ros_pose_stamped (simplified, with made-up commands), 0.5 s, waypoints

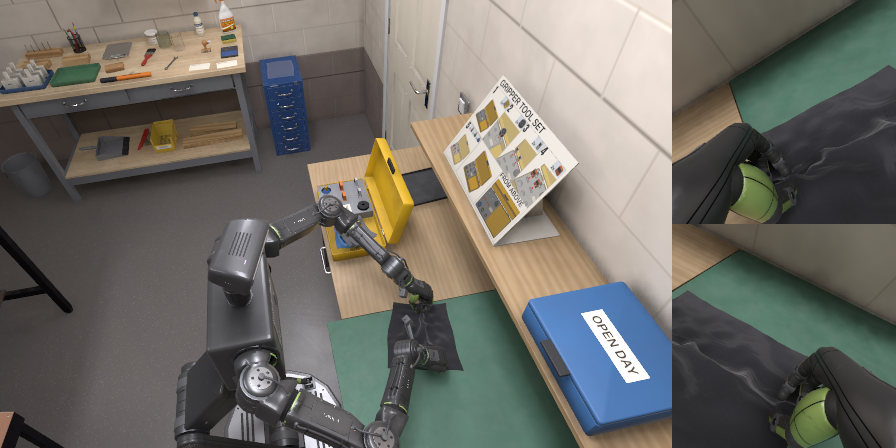R 558 -88 13, -1 22 -97, 99 -12 -4, 4, tips 16 32 123, 16 59 123, 7 44 67, -9 40 59, -21 40 53. L 586 101 12, -5 -22 -97, -99 13 3, 0, tips 16 -37 121, 17 -58 122, 6 -44 70, -9 -40 63, -21 -39 56. Base. Camera 207 -699 1397, 8 68 -73, 98 -18 -6
right_pose: {position: {x: 0.5575, y: -0.0875, z: 0.0127}, orientation: {x: -0.745, y: -0.658, z: -0.072, w: 0.087}}
right_gripper: {position: 0.0039}
right_thumb: {thumb_x: 0.0162, thumb_y: 0.0325, thumb_z: 0.1227}
right_index: {index_x: 0.0162, index_y: 0.0588, index_z: 0.1230}
right_middle: {middle_x: 0.0067, middle_y: 0.0440, middle_z: 0.0670}
right_ring: {ring_x: -0.0094, ring_y: 0.0397, ring_z: 0.0592}
right_little: {little_x: -0.0210, little_y: 0.0397, little_z: 0.0534}
left_pose: {position: {x: 0.5864, y: 0.1014, z: 0.0119}, orientation: {x: 0.657, y: -0.746, z: 0.063, w: 0.092}}
left_gripper: {position: 0.0000}
left_thumb: {thumb_x: 0.0162, thumb_y: -0.0369, thumb_z: 0.1211}
left_index: {index_x: 0.0167, index_y: -0.0576, index_z: 0.1223}
left_middle: {middle_x: 0.0062, middle_y: -0.0435, middle_z: 0.0697}
left_ring: {ring_x: -0.0094, ring_y: -0.0398, ring_z: 0.0625}
left_little: {little_x: -0.0207, little_y: -0.0390, little_z: 0.0564}
base: {forward: 0.0000, left: 0.0000, turn_left: 0.000}

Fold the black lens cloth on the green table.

right_pose: {position: {x: 0.5626, y: -0.0885, z: 0.0110}, orientation: {x: -0.745, y: -0.657, z: -0.070, w: 0.087}}
right_gripper: {position: 0.0020}
right_thumb: {thumb_x: 0.0160, thumb_y: 0.0369, thumb_z: 0.1225}
right_index: {index_x: 0.0165, index_y: 0.0589, index_z: 0.1238}
right_middle: {middle_x: 0.0065, middle_y: 0.0435, middle_z: 0.0720}
right_ring: {ring_x: -0.0099, ring_y: 0.0407, ring_z: 0.0642}
right_little: {little_x: -0.0213, little_y: 0.0393, little_z: 0.0581}
left_pose: {position: {x: 0.5920, y: 0.1006, z: 0.0122}, orientation: {x: 0.657, y: -0.745, z: 0.062, w: 0.092}}
left_gripper: {position: 0.0011}
left_thumb: {thumb_x: 0.0157, thumb_y: -0.0360, thumb_z: 0.1226}
left_index: {index_x: 0.0162, index_y: -0.0584, index_z: 0.1238}
left_middle: {middle_x: 0.0063, middle_y: -0.0446, middle_z: 0.0651}
left_ring: {ring_x: -0.0104, ring_y: -0.0410, ring_z: 0.0578}
left_little: {little_x: -0.0207, little_y: -0.0407, little_z: 0.0524}
